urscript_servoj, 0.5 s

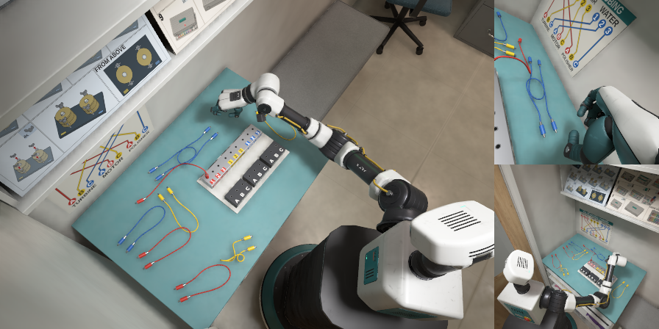R joints 35 45 88 53 -73 -16, 587 -471 147, 22 -2 -98, 95 24 21, 14, tips 18 27 106, 17 67 107, 7 44 74, -10 40 66, -21 39 59. Torso joints 339. Base. Camera 421 206 1272, 4 -41 -91, -98 -20 5
servoj([0.6188, 0.7771, 1.5311, 0.9227, -1.2723, -0.2786])
rq_move(219)
set_thumb([0.018, 0.027, 0.106])
set_index([0.017, 0.067, 0.107])
set_middle([0.007, 0.044, 0.074])
set_ring([-0.010, 0.040, 0.066])
set_little([-0.021, 0.039, 0.059])
set_torso([0.339])
set_base([0.000, 0.000, 0.0000])

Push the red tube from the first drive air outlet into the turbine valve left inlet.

servoj([0.6191, 0.7701, 1.5441, 0.9094, -1.2807, -0.2696])
set_thumb([0.017, 0.027, 0.107])
set_base([0.002, 0.027, 0.0912])
